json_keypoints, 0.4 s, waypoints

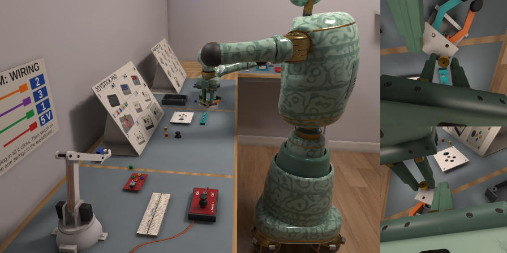R 523 154 866, -11 92 -37, 99 12 1, 0. L 472 183 858, 0 0 -100, -100 -3 0, 30. Base. Camera -161 1438 1372, 46 -78 -43, -86 -50 -1
{"right": {"points": [535.4, 43.9, 911.0, 512.8, 153.3, 866.2, 532.7, 155.7, 866.4]}, "left": {"points": [471.9, 182.3, 977.6, 446.9, 182.0, 857.6, 496.6, 183.6, 857.5]}, "base": [0.0, 0.0, 0.000]}

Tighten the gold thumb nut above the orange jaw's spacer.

{"right": {"points": [535.2, 44.2, 904.9, 512.5, 152.8, 858.0, 532.4, 155.1, 858.0]}, "left": {"points": [472.7, 183.3, 976.1, 456.7, 164.3, 856.1, 488.7, 202.4, 856.1]}, "base": [0.0, -0.1, 0.000]}
